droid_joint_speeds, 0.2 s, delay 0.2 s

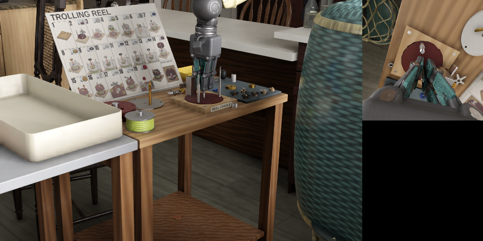R joints 130 38 58 123 -67 -70 -20, 589 -95 64, 1 0 -100, 100 4 1, 9. Torso joints 437. Camera -363 1101 473, 62 -71 -33, -75 -66 1

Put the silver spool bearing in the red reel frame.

[-0.03, -0.02, -0.04, 0.01, -0.05, 0.06, 0.03, 0.95, 0.000]
